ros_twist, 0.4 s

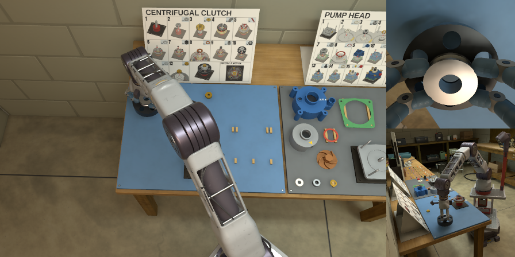R 927 -234 64, 0 0 -100, -95 -30 0, 40, tips 19 -28 131, 18 28 131, -18 26 130, -18 -26 130. Base. Camera 400 123 1199, 26 -31 -92, -77 -64 0

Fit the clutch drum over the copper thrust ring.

twist: {linear: {x: -0.206, y: 0.029, z: 0.087}, angular: {x: 0.00, y: -0.01, z: 0.54}}
gripper: {position: 0.025}
thumb: {thumb_x: -0.002, thumb_y: 0.004, thumb_z: -0.004}
index: {index_x: 0.000, index_y: -0.004, index_z: -0.002}
middle: {middle_x: 0.000, middle_y: -0.004, middle_z: -0.003}
ring: {ring_x: 0.000, ring_y: 0.005, ring_z: -0.003}
cmd_vel: {linear: {x: 0.000, y: 0.000}, angular: {z: 0.000}}
